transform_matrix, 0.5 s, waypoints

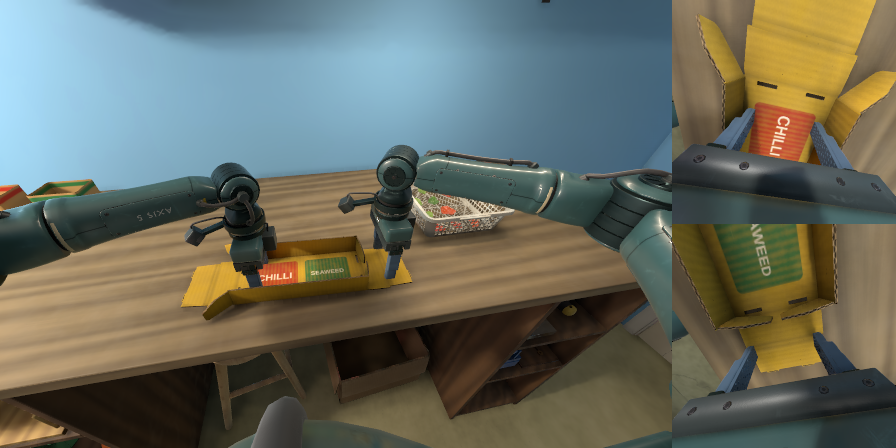R 469 -183 30, 0 0 -100, 100 -3 0, 78. L 481 79 15, 0 -1 -100, 100 -4 0, 78. Base. Head -10 38. Camera 112 -15 417, 78 -14 -61, -18 -98 0
right matrix: 0.034 0.999 0.001 0.469 0.999 -0.034 -0.001 -0.183 -0.001 0.001 -1.000 0.030; gripper: 0.078
left matrix: 0.039 0.999 0.002 0.481 0.999 -0.039 -0.010 0.079 -0.010 0.002 -1.000 0.015; gripper: 0.078
base: 0.000 0.000 0.000
head: -0.176 0.662

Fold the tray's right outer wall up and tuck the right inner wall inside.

right matrix: 0.034 0.999 -0.003 0.470 0.999 -0.034 0.009 -0.208 0.009 -0.004 -1.000 0.022; gripper: 0.109
left matrix: 0.021 1.000 0.003 0.481 1.000 -0.021 -0.012 0.079 -0.012 0.004 -1.000 0.000
